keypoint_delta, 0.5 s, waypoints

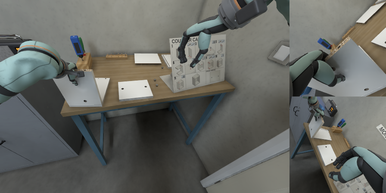R 128 136 298, 0 100 0, -62 0 78, 18, tips 12 24 105, 18 55 105, 4 55 106. L -273 288 394, -6 98 21, 24 22 -95, 9, tips 10 -27 104, 18 -48 105, 6 -50 106. Base. Head -14 32. Camera 440, 3 68 73, 100 -5 0

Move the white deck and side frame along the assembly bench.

R500500500498500503503500496t500501500i500500500m500500500 L503493501495498507496502488t510463479i498523487m499518490 B500500500
